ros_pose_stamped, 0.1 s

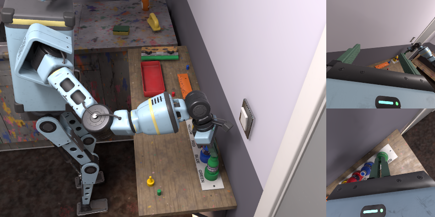R 521 -640 1041, 30 -20 -93, -54 -84 1, 6. L 472 211 1313, 68 -73 -11, -72 -68 13, 110. Base. Camera 178 -1293 1898, 18 72 -68, 97 -24 0
right_pose: {position: {x: 0.5205, y: -0.6404, z: 1.0409}, orientation: {x: 0.944, y: -0.277, z: 0.173, w: 0.055}}
right_gripper: {position: 0.0058}
left_pose: {position: {x: 0.4721, y: 0.2107, z: 1.3133}, orientation: {x: 0.700, y: -0.252, z: 0.593, w: 0.308}}
left_gripper: {position: 0.1100}
base: {forward: 0.0000, left: 0.0000, turn_left: 0.000}

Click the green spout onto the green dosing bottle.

right_pose: {position: {x: 0.5205, y: -0.6404, z: 1.0369}, orientation: {x: 0.943, y: -0.277, z: 0.173, w: 0.055}}
right_gripper: {position: 0.0000}
left_pose: {position: {x: 0.4724, y: 0.2107, z: 1.3126}, orientation: {x: 0.700, y: -0.251, z: 0.593, w: 0.308}}
base: {forward: 0.0000, left: -0.0001, turn_left: 0.000}
